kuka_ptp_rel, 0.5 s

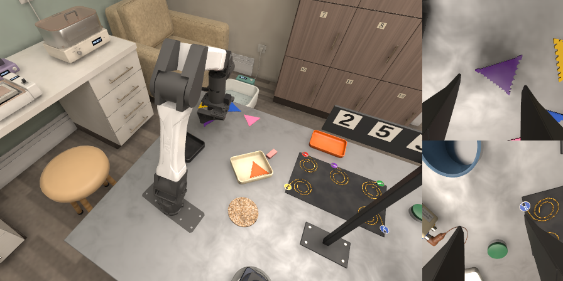R joints 0 4 99 77 89 -2, 307 -299 127, -1 1 -100, -4 100 1, 75. L joints -13 21 97 62 90 -88, 398 423 45, 0 0 -100, 97 25 0, 75. Camera -98 44 640, 52 37 -77, 58 -82 0

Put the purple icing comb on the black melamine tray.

L: PTP_REL {A1 0.14, A2 1.47, A3 0.67, A4 -2.89, A5 -0.32, A6 0.58}
L: GRIP(72.0)
